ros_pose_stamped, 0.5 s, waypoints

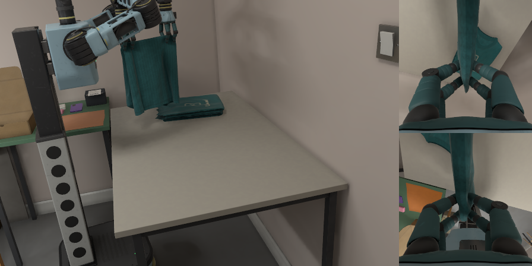R 289 108 401, 0 0 -100, 15 -99 0, 3, tips 19 -11 129, 19 8 129, -19 8 129, -19 -10 129. L 496 142 401, 0 0 -100, -15 99 0, 3, tips 18 10 129, 19 -9 128, -19 -9 129, -19 10 129. Base. Camera 3 -1583 643, 30 87 -38, 93 -36 -9
right_pose: {position: {x: 0.2888, y: 0.1082, z: 0.4005}, orientation: {x: 0.997, y: 0.078, z: -0.001, w: 0.002}}
right_gripper: {position: 0.0027}
right_thumb: {thumb_x: 0.0189, thumb_y: -0.0110, thumb_z: 0.1290}
right_index: {index_x: 0.0186, index_y: 0.0078, index_z: 0.1287}
right_middle: {middle_x: -0.0186, middle_y: 0.0084, middle_z: 0.1291}
right_ring: {ring_x: -0.0186, ring_y: -0.0098, ring_z: 0.1292}
left_pose: {position: {x: 0.4956, y: 0.1425, z: 0.4006}, orientation: {x: 0.077, y: -0.997, z: 0.001, w: 0.001}}
left_gripper: {position: 0.0029}
left_thumb: {thumb_x: 0.0182, thumb_y: 0.0104, thumb_z: 0.1287}
left_index: {index_x: 0.0186, index_y: -0.0087, index_z: 0.1282}
left_middle: {middle_x: -0.0186, middle_y: -0.0094, middle_z: 0.1287}
left_ring: {ring_x: -0.0186, ring_y: 0.0102, ring_z: 0.1289}
base: {forward: 0.0000, left: 0.0000, turn_left: 0.000}

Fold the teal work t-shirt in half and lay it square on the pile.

right_pose: {position: {x: 0.2885, y: 0.1046, z: 0.4011}, orientation: {x: 0.997, y: 0.079, z: -0.001, w: 0.000}}
right_gripper: {position: 0.0000}
right_thumb: {thumb_x: 0.0189, thumb_y: 0.0147, thumb_z: 0.1133}
right_index: {index_x: 0.0186, index_y: -0.0286, index_z: 0.0999}
right_middle: {middle_x: -0.0186, middle_y: -0.0283, middle_z: 0.1002}
right_ring: {ring_x: -0.0186, ring_y: 0.0276, ring_z: 0.1003}
left_pose: {position: {x: 0.4955, y: 0.1386, z: 0.4015}, orientation: {x: 0.079, y: -0.997, z: -0.001, w: 0.001}}
left_gripper: {position: 0.0000}
left_thumb: {thumb_x: 0.0187, thumb_y: -0.0145, thumb_z: 0.1129}
left_index: {index_x: 0.0186, index_y: 0.0269, index_z: 0.1004}
left_middle: {middle_x: -0.0186, middle_y: 0.0271, middle_z: 0.1008}
left_ring: {ring_x: -0.0186, ring_y: -0.0267, ring_z: 0.1000}
base: {forward: 0.0004, left: 0.0077, turn_left: 0.004}
